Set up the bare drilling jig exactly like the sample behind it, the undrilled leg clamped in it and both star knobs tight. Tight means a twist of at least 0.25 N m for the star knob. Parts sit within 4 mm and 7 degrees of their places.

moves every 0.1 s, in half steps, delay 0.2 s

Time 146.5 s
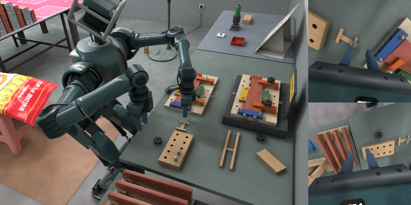C537 R479655425501600500540499592034e412626401 L527691487499600501507499600036e519623560

R495498492 L502504496
hold
hold
L498510502
L498520504500500498500
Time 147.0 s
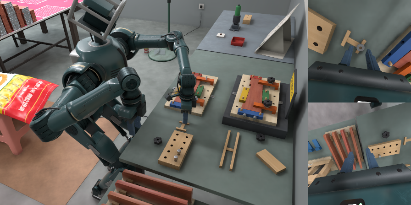C537 R474653419500600500540500592034e408628401 L528695483500600500507500600036e518626556

L498522504
L498518502500500500464
L500512500
hold
hold
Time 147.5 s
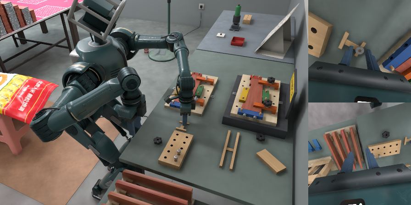C537 R474653419500600500540500592034e408628401 L527699483500600500507500600035e519628556

hold
hold
L500496502
L503476506
L507454513
L520438540500496500500
